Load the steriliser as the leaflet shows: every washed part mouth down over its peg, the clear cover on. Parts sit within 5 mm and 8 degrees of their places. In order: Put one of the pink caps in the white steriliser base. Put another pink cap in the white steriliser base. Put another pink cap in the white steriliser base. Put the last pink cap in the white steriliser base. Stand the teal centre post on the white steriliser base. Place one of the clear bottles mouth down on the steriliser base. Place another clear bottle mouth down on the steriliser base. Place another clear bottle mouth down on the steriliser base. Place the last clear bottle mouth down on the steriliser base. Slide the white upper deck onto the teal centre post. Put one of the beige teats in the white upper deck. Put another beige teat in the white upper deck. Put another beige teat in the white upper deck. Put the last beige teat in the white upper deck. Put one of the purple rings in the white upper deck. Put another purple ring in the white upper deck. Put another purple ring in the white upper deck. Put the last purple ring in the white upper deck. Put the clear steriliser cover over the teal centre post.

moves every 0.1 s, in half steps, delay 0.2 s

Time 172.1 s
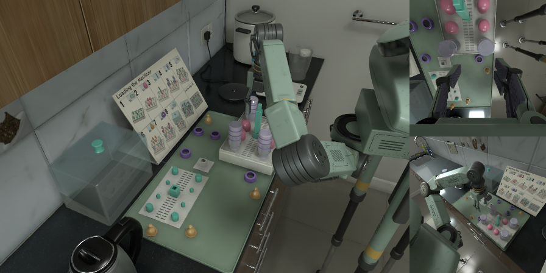C540 R537647453500600501588500452064e547622370

R408544461498496501500
R408548461498496501500e494534485
R408554461499496503500e509512484
R414554462499496503500e509508486
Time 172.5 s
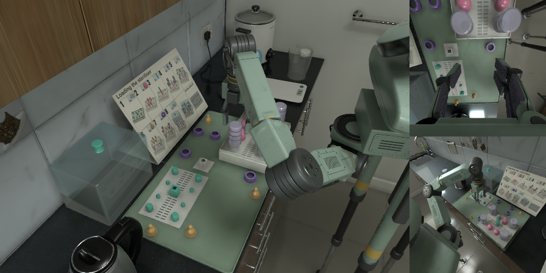C540 R517654445501600500589499454064e544631367

R414554462499496503500e495522491
R411558462
R412558463501498502500
R415560464501496502500
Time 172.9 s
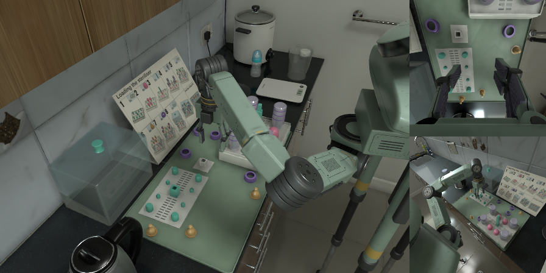C540 R498665437501600500590499457064e544635365

R417564465499496503500e491508505
R424566468e492504507
R431570469499498503500e484518509
R449566477e486530503
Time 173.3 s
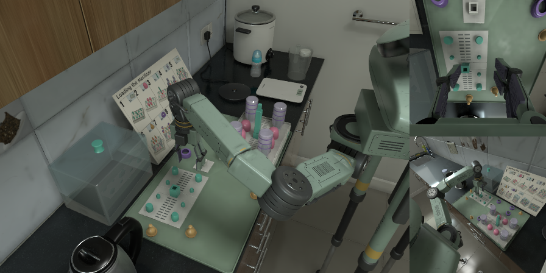C540 R480678430501600500591499459064e540639367

R470558487
R486536494
R497514499
R500504500
